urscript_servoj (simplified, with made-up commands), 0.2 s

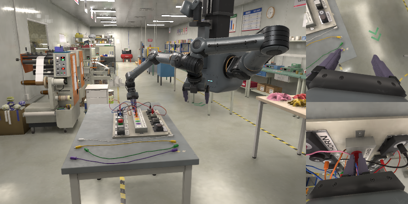R joints 14 97 -66 64 -49 63 -9, 205 -670 893, 15 58 -80, -97 25 0, 13. L joints 129 52 -116 127 -69 50 -156, 307 182 1141, -41 -28 -87, -57 82 0, 94. Torso joints 446. Base. Camera 1100 1006 1408, -53 -81 -24, -84 54 1
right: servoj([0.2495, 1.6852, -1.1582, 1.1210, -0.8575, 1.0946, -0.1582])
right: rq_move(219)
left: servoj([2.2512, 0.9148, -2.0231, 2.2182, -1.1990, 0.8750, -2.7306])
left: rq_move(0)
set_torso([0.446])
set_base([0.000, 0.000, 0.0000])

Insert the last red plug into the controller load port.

right: servoj([0.2466, 1.6865, -1.1531, 1.1209, -0.8618, 1.0953, -0.1606])
right: rq_move(189)
left: servoj([2.2490, 0.9139, -2.0239, 2.2179, -1.1972, 0.8728, -2.7304])
set_base([0.000, 0.000, 0.0001])
